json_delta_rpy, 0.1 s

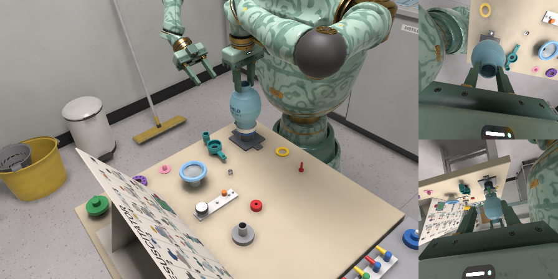R 334 -153 145, 0 84 -54, -100 0 0, 54. L 332 45 203, 0 0 -100, 100 -1 0, 36. Base. Camera 881 707 712, -41 -66 -63, -80 59 -10

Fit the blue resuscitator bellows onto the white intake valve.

{"left": {"position": {"x": -0.1, "y": -0.1, "z": -2.2}, "grip": 0.24}}
